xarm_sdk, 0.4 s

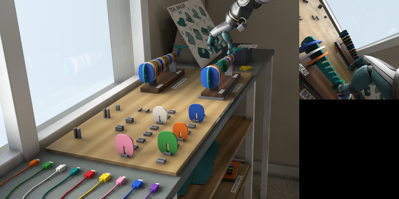R 533 -291 150, 1 -26 -96, 100 -2 1, 31, tips 13 9 104, 13 69 105, 5 37 64. Base. Camera 167 987 457, 43 -84 -34, -90 -43 -6
arm.set_servo_cartesian([533.1, -291.3, 150.0, 179.3, 15.3, 88.7])
arm.set_gripper_position(328)
arm.move_thumb(12.6, 9.2, 104.3)
arm.move_index(12.7, 69.2, 105.1)
arm.move_middle(5.2, 36.5, 64.1)
base.move(0.0, 0.0, 0.0)

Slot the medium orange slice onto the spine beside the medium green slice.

arm.set_servo_cartesian([529.7, -175.8, 154.3, 179.3, 15.2, 89.1])
arm.set_gripper_position(334)
arm.move_thumb(12.7, 8.4, 104.3)
arm.move_index(12.7, 69.5, 105.1)
arm.move_middle(5.1, 36.7, 62.6)
base.move(-0.1, -0.1, 0.0)
